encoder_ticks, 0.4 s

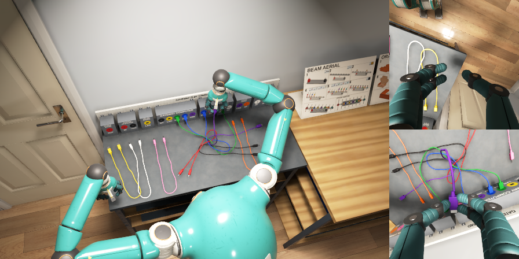R joints 124 82 -71 100 110 -104 -2, 483 -275 225, 4 0 -100, 63 78 3, 10, tips 0 -15 145, 12 12 146, -12 12 146. L joints 98 103 -55 124 112 -95 -41, 381 328 147, 1 -1 -100, 0 100 -1, 27, tips 0 23 146, 12 -21 147, -12 -21 147. Torso joints 409. Base. Camera -161 270 1384, 44 -29 -85, -53 -85 2
3453,2984,1235,3185,3304,868,2020,10,0,-15,145,12,12,146,-12,12,146,3168,3218,1421,3462,3324,962,1582,27,0,23,146,12,-21,147,-12,-21,147,409,0,0,2048

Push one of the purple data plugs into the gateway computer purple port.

3377,2889,1203,3180,3232,975,1898,0,0,5,135,12,-2,139,-12,-2,140,3167,3218,1420,3462,3324,964,1581,27,0,23,146,12,-21,147,-12,-21,147,409,0,0,2048
